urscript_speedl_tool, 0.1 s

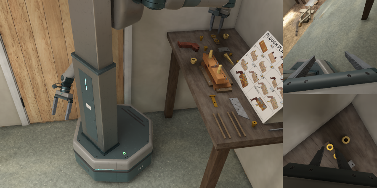R 529 988 1740, 0 100 0, 82 0 -58, 48. L -498 1454 1354, -18 77 -61, -79 26 56, 128. Base. Camera 1845, 2 67 74, 100 -3 0

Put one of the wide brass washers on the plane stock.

speedl(in_tool([0.008, 0.004, 0.056, 0.00, 0.00, 0.00]), a=5) # right
rq_move(160) # right
speedl(in_tool([0.000, 0.000, 0.000, 0.00, 0.00, 0.00]), a=5) # left
rq_move(0) # left
set_base([0.000, 0.000, 0.00])
